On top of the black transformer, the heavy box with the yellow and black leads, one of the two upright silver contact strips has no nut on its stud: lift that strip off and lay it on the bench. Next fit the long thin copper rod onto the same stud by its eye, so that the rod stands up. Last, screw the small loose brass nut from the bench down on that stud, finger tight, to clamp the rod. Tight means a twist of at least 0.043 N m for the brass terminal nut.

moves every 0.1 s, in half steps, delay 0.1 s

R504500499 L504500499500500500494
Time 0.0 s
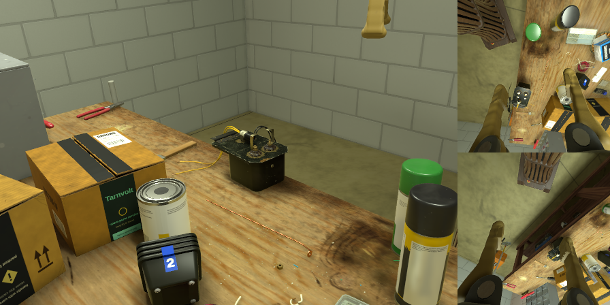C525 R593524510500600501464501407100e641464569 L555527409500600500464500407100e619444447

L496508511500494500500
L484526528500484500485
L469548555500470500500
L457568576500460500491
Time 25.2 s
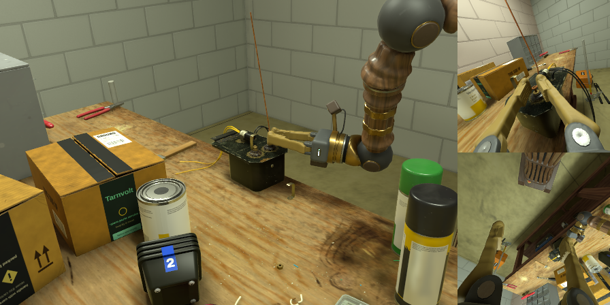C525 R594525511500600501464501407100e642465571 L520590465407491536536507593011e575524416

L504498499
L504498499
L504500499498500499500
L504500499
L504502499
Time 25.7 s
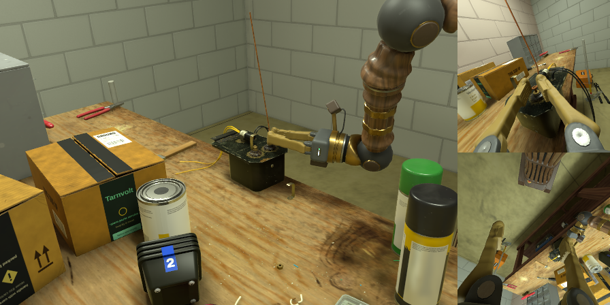C525 R594525511500600501464501407100e642465571 L520590465407492536536507593011e575523415

L504504499
L504506501
hold
hold
hold
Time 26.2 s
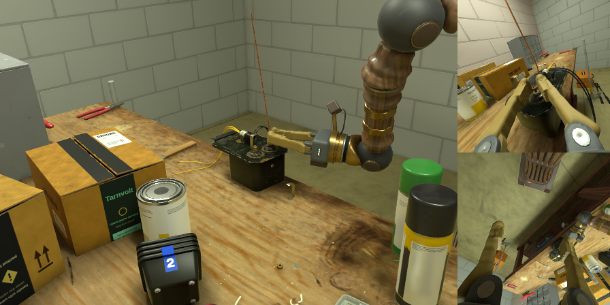C525 R594525511500600501464501407100e642465571 L520590465407491536535508593011e575524416

L504504501
hold
hold
hold
L506502502
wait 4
L504504501
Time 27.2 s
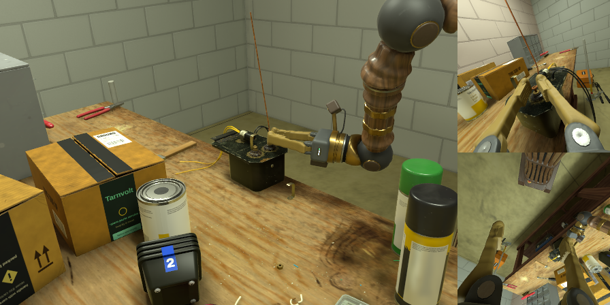C525 R594525511500600501464501407100e642465571 L520590465407492536535508593011e575524416

hold
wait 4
L506504500499502502500
L506506500499502504500
L506506500500500506500
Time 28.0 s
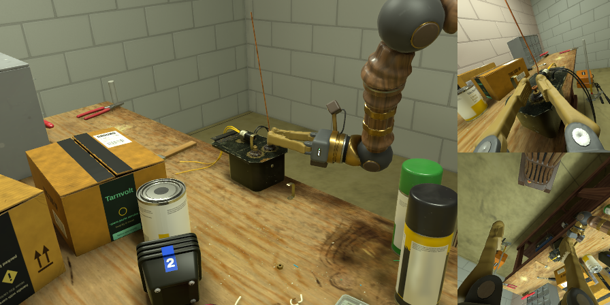C525 R594525511500600501464501407100e642465571 L520590465407491536535508593011e575524416

hold
L506506500499500502500
hold
hold
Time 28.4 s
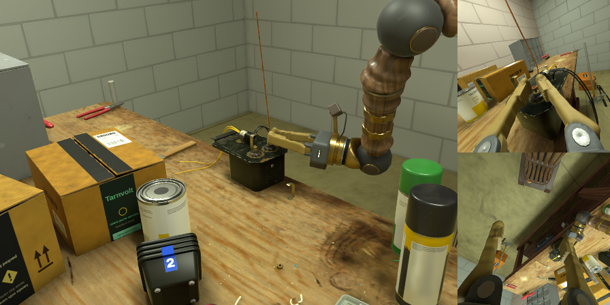C525 R594525511500600501464501407100e642465571 L520590465407487536535509593011e575526416

hold
hold
hold
L506508500
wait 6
L504506499
hold
L506506502
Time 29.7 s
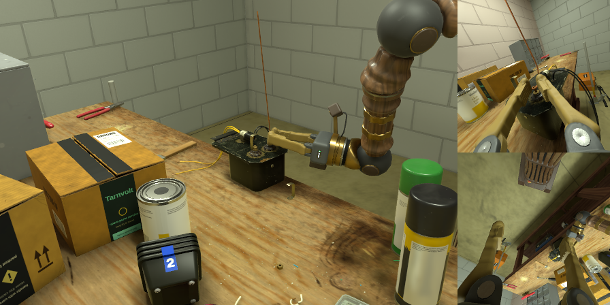C525 R594525511500600501464501407100e642465571 L520590465408487536535509593011e575526417

L508506503
L508506501
hold
L507504498
L509506499
L507506498
hold
L506506496
L505506497
L503506499
hold
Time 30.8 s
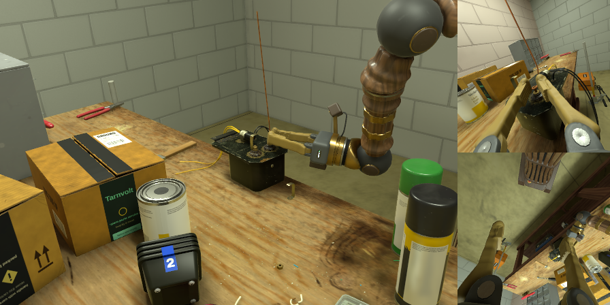C525 R594525512500600501464501407100e642465571 L520590465408487536535509593011e575526416

hold
L502506501
L503504503
L503506503
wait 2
L506504506
hold
L507504504
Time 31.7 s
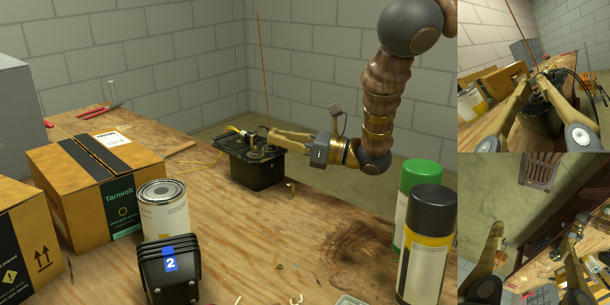C525 R594525511500600501464501407100e642465571 L520590465407487535535509593011e575526417

L508506503
L508504501
L509504499
L509504497
L510506495
L509506492
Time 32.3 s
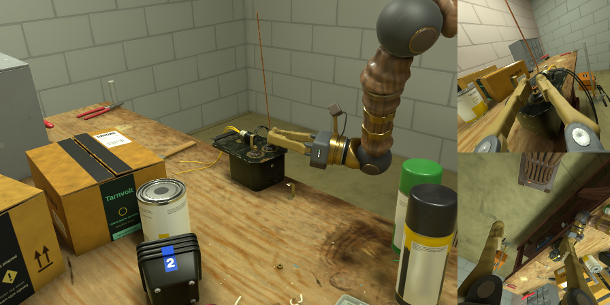C525 R594525511500600501464501407100e642465571 L520590466407487536535509593011e575526416

L507506492
hold
L503506491
hold
L502506488
L499506491
